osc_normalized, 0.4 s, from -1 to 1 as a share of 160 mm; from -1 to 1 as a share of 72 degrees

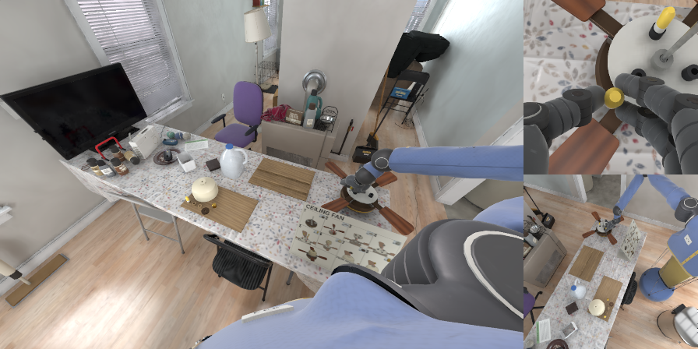R 522 -748 939, 35 -41 -84, -74 -67 2, 8, tips 0 -16 176, 15 13 178, -15 16 178. Base. Head -23 46. Camera 127 -43 1699, 64 -27 -72, -39 -92 -1

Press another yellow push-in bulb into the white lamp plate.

[-0.233, -0.536, 0.001, -0.003, 0.001, -0.043, 1.00, 0.000, 0.000, 0.000, 0.000, 0.000, 0.000, 0.000, 0.000, 0.000, 0.000, 0.000, 0.000, 0.000, 0.000]
